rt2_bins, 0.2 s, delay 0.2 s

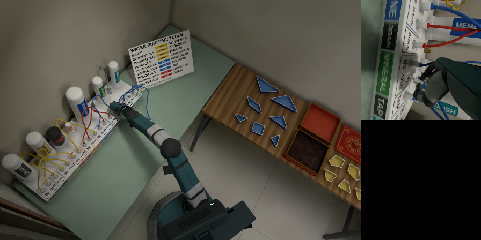R 814 44 81, 62 -49 -61, 63 78 1, 2, tips 18 34 107, 18 57 109, 6 45 63. Base. Camera -12 351 1580, 32 -33 -89, -56 -82 11

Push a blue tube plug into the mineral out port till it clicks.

0 128 130 130 115 131 137 255 128 128 128 128 128 128 128 128 128 128 128 128
